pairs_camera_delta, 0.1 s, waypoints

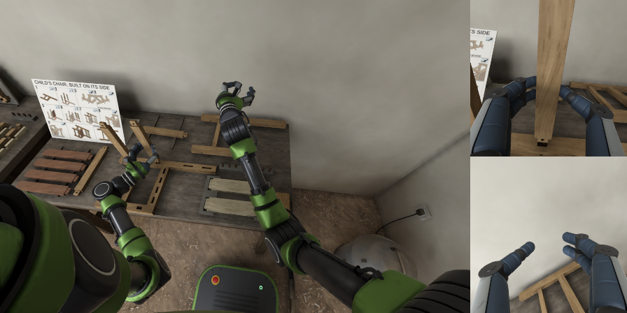R 27 -257 739, 39 -65 65, 87 49 -2, 43, tips 0 -31 145, 12 30 147, -12 30 147. L -373 -43 839, 10 -82 56, 100 8 -6, 27, tips 0 22 144, 12 -23 147, -12 -23 146. Base. Head 8 55. Camera 1630, 0 -57 -82

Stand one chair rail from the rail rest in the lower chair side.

R: position x=+0 y=+0 z=+0 grip=-1 thumb thumb_x=+0 thumb_y=+0 thumb_z=+0 index index_x=+0 index_y=+0 index_z=+0 middle middle_x=+0 middle_y=+0 middle_z=+0 | L: position x=+0 y=+2 z=+1 rotation rx=-0.3 ry=+0.0 rz=-0.2 grip=-14 thumb thumb_x=+0 thumb_y=-27 thumb_z=-13 index index_x=+0 index_y=+26 index_z=-10 middle middle_x=+0 middle_y=+26 middle_z=-10 | base forward=+0 left=-1 turn_left=+0.0 | head pan=-0.2 tilt=+0.0
